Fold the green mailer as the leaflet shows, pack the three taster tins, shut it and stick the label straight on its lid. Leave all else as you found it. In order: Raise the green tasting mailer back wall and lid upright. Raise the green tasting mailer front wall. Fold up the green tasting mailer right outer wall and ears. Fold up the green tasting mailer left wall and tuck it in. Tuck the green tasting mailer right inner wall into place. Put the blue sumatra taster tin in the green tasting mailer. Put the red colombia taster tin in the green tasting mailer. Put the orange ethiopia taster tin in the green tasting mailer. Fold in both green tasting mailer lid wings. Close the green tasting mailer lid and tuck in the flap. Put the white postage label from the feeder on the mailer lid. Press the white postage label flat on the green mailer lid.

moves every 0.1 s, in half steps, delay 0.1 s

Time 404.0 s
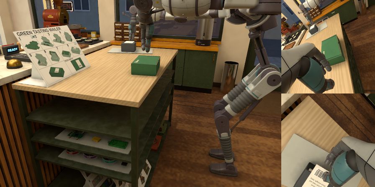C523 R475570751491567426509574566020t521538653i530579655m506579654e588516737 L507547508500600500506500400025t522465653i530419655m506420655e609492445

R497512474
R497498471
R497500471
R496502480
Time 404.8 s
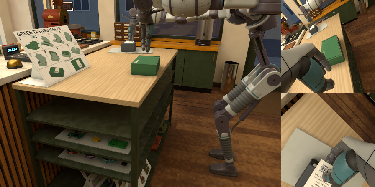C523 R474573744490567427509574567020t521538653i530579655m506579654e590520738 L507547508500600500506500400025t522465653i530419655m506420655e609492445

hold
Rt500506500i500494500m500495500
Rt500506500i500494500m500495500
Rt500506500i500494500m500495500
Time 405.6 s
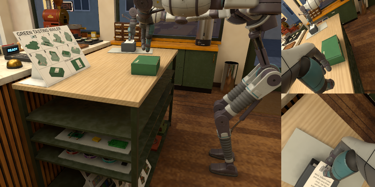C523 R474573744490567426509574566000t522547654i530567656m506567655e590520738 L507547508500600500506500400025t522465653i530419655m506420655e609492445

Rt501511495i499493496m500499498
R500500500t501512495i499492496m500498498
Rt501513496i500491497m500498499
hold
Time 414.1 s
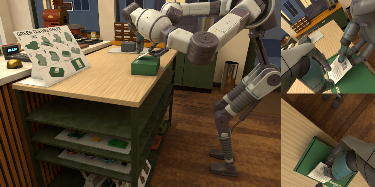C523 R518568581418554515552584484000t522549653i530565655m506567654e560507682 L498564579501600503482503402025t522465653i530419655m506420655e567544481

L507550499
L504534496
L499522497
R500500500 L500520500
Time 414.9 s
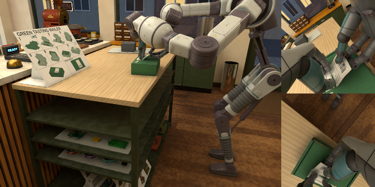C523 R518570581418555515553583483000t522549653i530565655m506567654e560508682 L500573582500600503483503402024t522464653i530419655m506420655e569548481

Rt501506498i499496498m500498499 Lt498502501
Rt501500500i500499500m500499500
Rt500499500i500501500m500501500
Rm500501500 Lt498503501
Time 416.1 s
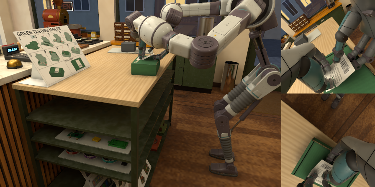C523 R518570582418555515553583483020t521540654i530581655m505579655e561508683 L500573582500600502483502402024t522464654i530419655m506419655e569548481

R501500498i500495501 Lt498505500
R508500497m500498499
R515498496m500498500
R523498494i500497499
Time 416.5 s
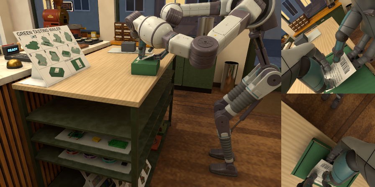C523 R519570581418555515553583483019t522539654i530578655m506580654e560508682 L500573582500600502483502402024t522464653i530419655m506419655e569548481

R532496494501500498500m500498500 Lt497505501
R532498494i500499500
R538496492i500501500m500498500 Lt497506501
R546492489
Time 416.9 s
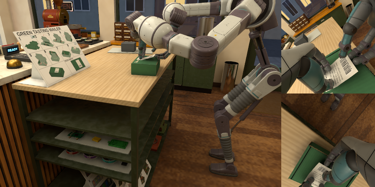C523 R525569580418555515553583484017t522539654i530575654m506578654e560508682 L500573582500600502483502402024t521464653i530419655m506419655e569548481

R552484508t500497500i500504500m500502501 L501508498
R550474543t500493499i500507500m500506500e508480547 L505490498
R544468574t500490500i500510500m500510500e515474573 L525478495
R544464585t500489500i500511500m500511500 L554474491t500501501e527476460
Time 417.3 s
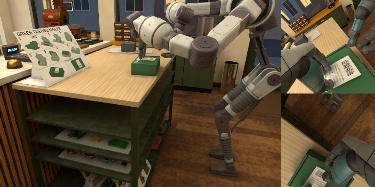C523 R535566583418556515553583484022t521537653i530579655m506580655e561507685 L501573582500600503482503402028t519467654i530419655m506419655e569548481

R548464587t500489500i500510500m500510500 L561488490t502496500
R547462584t500493500 L536508491
R545464583 L511528496t502496499
R543468584 L497534501
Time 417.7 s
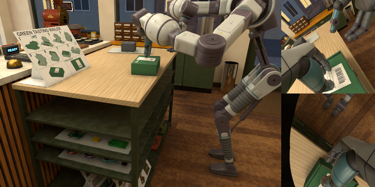C523 R545558600418555514553583483047t521524653i530592655m506592654e566502702 L510570580500600503482503402027t520466654i530419655m506419655e574544474

R533476568 L496526503
R518486536 L500514500
L503504499
L505488498
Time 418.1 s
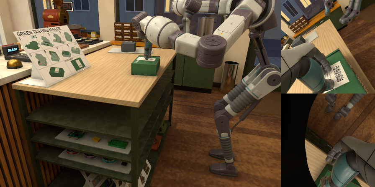C523 R552553613418556514553583483049t521523653i530592655m506593654e571499714 L510574580500600503482503402026t521465653i530419655m506419655e575546474

L522472496
L554466491
L561482490
L538510492
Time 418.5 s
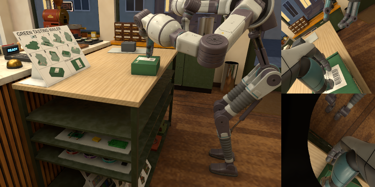C523 R551553612418556515554583483049t521523653i530592655m506593654e571499714 L514570579500600503482503402025t521464653i530419655m506419655e577543471

L508530497
L496540500
L497532501
hold
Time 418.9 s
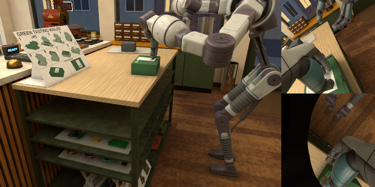C523 R552553612418556515554583483049t521523653i530592655m506593654e571499714 L519574579500600504482504402025t521464653i530419655m506419655e581543468

L502512501
hold
Lt501501501
hold
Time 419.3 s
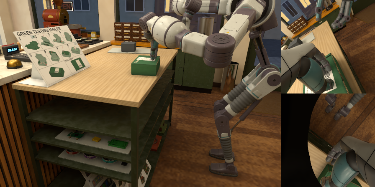C523 R552553612418556515553583483049t521523653i530592655m506593654e571499714 L519574578500600503482503402024t520464653i530419655m506419655e581543468

Lt501502501
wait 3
R496502498
Lt501503500
hold
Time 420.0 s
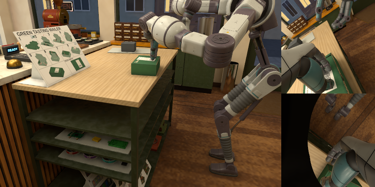C523 R552553612418556515554583483049t521523653i530592655m506593654e571499714 L519574579500600503482503402024t521464653i530419655m506419655e581543468

hold
hold
L500482500
L499456493t502505501i500498500m500498500
L498446463t501506501i500495500m500494500
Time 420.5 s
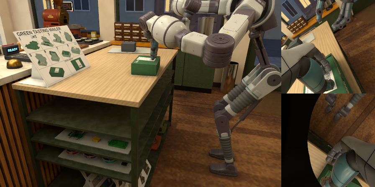C523 R551553612418556515554583483049t521523653i530592655m506593654e571499714 L519572579500600503482503402026t522466653i530419655m506419655e581543468

L502458429t500508500i500491500m500491500
L501468409t499509500i500490500m500490500e547436443
L501470404e547430447
L500472406e550428449
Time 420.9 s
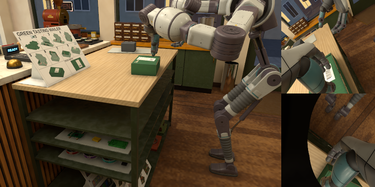C523 R551553612418556515554583483049t521523653i530592655m506593654e571499714 L520563565500600504482504402045t522475653i530409655m506409655e586534461

L501472409t500501500e550426454
L501472409e548420459
L501470409e548414464
L500470406e548406468
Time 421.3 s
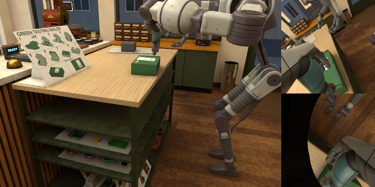C523 R551553612418556515554583483049t521523653i530592655m506593654e571499714 L520557546500600504482504402050t521477653i530407655m506407655e596518451

L500470406
L501472409
L500472415
L501482445
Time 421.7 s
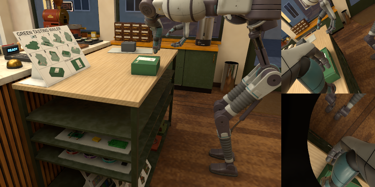C523 R551553612418556515554583483049t521523653i530592655m506593654e571499714 L520551527500600504482504402050t521477653i530407655m506407655e606497445

L500494478
hold
hold
R500500500
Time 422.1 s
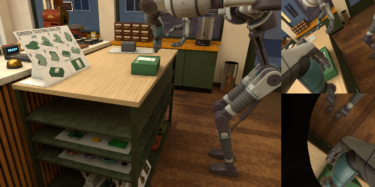C523 R551553612418556515554583483049t521523653i530592655m506593654e571499714 L520549522500600504482504402050t521477653i530407655m506407655e609489445

hold
hold
L500500500
hold
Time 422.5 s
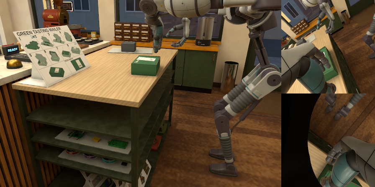C523 R551553612418556515554583483049t521523653i530592655m506593654e571499714 L520549522500600504482504402050t521477653i530407655m506407655e609489445

hold
hold
hold
hold
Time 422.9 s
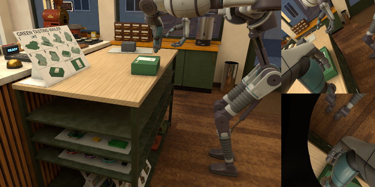C523 R551553612418556515554583483049t521523653i530592655m506593654e571499714 L520549522500600504482504402050t521477653i530407655m506407655e609489445

hold
hold
hold
hold
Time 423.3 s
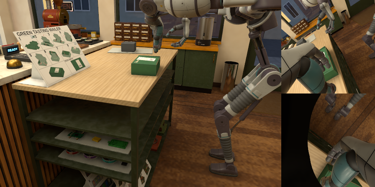C523 R551553612418556515554583483049t521523653i530592655m506593654e571499714 L520549522500600504482504402050t521477653i530407655m506407655e609489445

done
